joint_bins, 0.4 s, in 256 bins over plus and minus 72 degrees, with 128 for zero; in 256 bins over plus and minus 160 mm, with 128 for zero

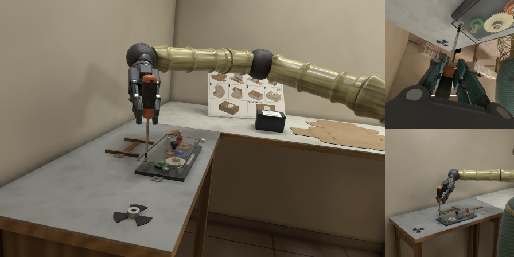R joints 103 42 78 84 -23 -72 -81, 786 -74 150, -31 79 -52, -93 -36 1, 26. Torso joints 451. Base. Camera 624 590 293, 7 -97 -25, -99 -10 9

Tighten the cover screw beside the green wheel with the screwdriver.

132 135 124 141 125 150 140 0 128 128 128 128
